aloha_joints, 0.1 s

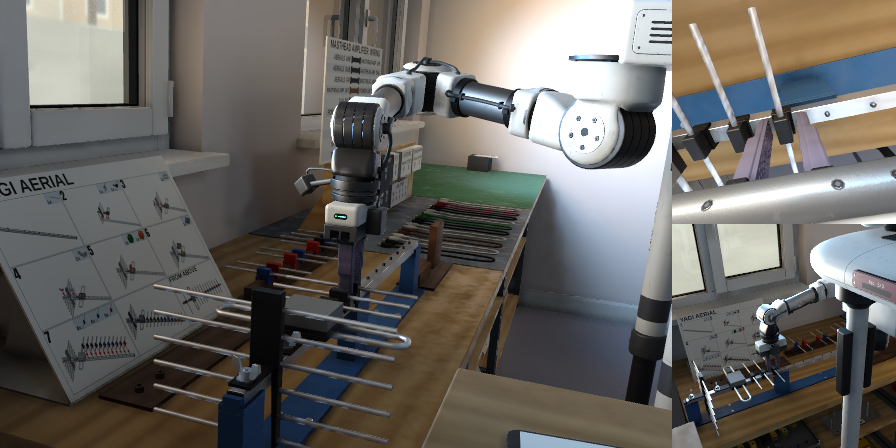R joints 34 98 -95 129 -87 81 94, 562 186 127, -1 0 -100, 0 -100 0, 26. Torso joints 600. Base. Camera 282 1065 410, 32 -92 -21, -94 -34 6
[0.593, 1.710, -1.666, 2.250, -1.511, 1.413, 1.640, 0.23, 0.600, 0.000, 0.000, 0.000]

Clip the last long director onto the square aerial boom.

[0.596, 1.721, -1.645, 2.251, -1.489, 1.422, 1.637, 0.23, 0.600, 0.000, 0.000, 0.000]
